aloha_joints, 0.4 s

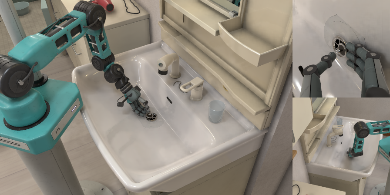R joints -74 79 104 46 -3 -88, 341 338 676, 69 -19 -70, -67 19 -72, 18, tips 0 -17 122, 19 16 123, 0 16 123, -19 16 123. Camera 696 -507 1590, -28 69 -67, 94 32 -6
[-1.297, 1.377, 1.819, 0.801, -0.045, -1.533, 0.17, 0.000, -0.017, 0.122, 0.019, 0.016, 0.123, 0.000, 0.016, 0.123, -0.019, 0.016, 0.123]

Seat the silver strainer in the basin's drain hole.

[-1.363, 1.273, 1.906, 0.798, 0.014, -1.500, 0.25, 0.000, -0.022, 0.122, 0.019, 0.021, 0.123, 0.000, 0.021, 0.123, -0.019, 0.021, 0.123]
